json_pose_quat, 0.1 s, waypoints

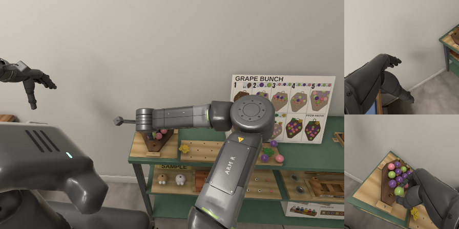R 479 -51 96, 1 0 -100, 100 5 1, 13, tips 15 27 124, 16 68 126, 6 44 66, -10 42 59, -22 40 54. L 466 333 290, 0 0 -100, -100 0 0, 96, tips 15 12 123, 21 -106 124, 4 -106 125, -13 -107 122, -28 -104 102. Base. Camera -26 -205 714, 71 10 -70, 11 -99 -2
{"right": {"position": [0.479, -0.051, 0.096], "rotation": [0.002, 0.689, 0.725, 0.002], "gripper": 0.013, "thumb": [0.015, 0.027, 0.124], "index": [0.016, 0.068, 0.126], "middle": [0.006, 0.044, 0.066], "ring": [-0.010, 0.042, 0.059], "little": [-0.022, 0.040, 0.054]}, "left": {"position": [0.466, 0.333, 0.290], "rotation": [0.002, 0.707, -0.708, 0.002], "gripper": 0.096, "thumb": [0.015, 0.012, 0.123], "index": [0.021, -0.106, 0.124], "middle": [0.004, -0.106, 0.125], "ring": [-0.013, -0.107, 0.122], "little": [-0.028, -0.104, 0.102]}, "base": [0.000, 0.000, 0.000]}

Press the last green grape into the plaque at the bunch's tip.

{"right": {"position": [0.478, -0.052, 0.067], "rotation": [0.003, 0.684, 0.729, -0.001], "gripper": 0.000, "thumb": [0.016, 0.034, 0.124], "index": [0.016, 0.062, 0.124], "ring": [-0.010, 0.041, 0.060], "little": [-0.021, 0.040, 0.053]}, "left": {"position": [0.466, 0.333, 0.289], "rotation": [0.001, 0.707, -0.708, 0.001]}}
